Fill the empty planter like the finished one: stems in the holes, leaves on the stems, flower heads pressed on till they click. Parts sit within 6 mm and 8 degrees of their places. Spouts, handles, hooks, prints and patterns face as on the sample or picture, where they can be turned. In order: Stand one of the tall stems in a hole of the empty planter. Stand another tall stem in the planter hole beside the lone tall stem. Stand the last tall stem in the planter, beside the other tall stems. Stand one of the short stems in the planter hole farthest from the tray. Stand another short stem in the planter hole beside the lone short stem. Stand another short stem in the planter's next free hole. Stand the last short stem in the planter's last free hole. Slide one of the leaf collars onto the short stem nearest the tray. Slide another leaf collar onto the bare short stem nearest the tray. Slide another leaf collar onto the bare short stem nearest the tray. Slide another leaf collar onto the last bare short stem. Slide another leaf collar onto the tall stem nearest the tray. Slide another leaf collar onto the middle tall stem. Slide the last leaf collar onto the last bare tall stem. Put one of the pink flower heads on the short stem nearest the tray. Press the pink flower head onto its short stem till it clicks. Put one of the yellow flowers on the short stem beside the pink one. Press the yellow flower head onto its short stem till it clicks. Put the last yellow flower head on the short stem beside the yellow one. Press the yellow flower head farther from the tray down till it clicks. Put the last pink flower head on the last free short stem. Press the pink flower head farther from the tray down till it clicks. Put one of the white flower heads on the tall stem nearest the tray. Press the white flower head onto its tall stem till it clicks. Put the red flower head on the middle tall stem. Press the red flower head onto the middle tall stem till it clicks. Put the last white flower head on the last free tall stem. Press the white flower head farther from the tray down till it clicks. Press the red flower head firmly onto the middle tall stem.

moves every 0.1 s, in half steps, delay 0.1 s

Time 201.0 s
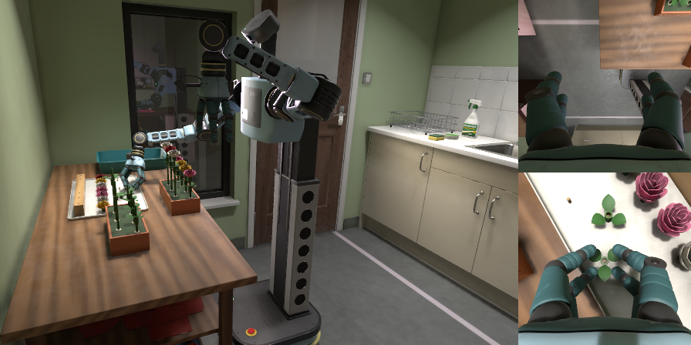C517 R363634630494582443400499510020t519482631i519518631m481518631r481482631e440575680 L477539465500600500459500591112t519566631i519434631m481434631r481566631e544518481

R502484502
R502476502
R504462490e496490512
R507444468
R510428442
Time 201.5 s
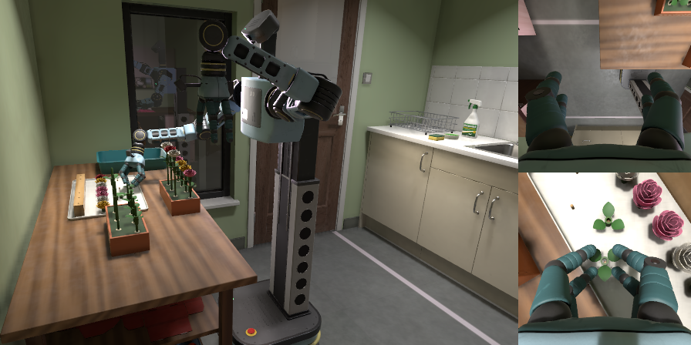C517 R364629629494582443400499510020t519482631i519518631m481518631r481482631e440575682 L477539465500600500459500591112t519566631i519434631m481434631r481566631e544518481

R510418420500498500500
R507414404
R503412396
R499410394
R497410396
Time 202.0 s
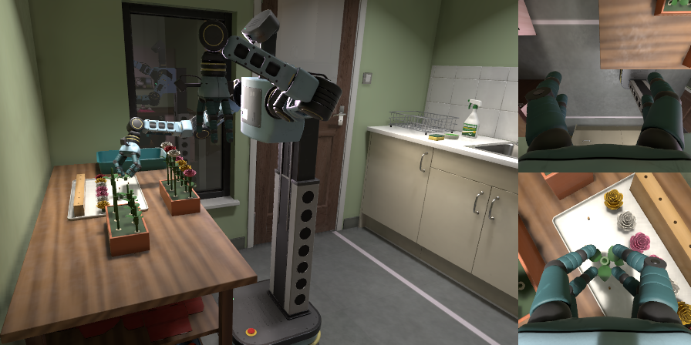C517 R365612611494582443400499509020t519482631i519518631m481518631r481482631e437573679 L477539465500600500459500591112t519566631i519434631m481434631r481566631e544518481

R495412396
R495412396
R497414394
R499416394
R501418390
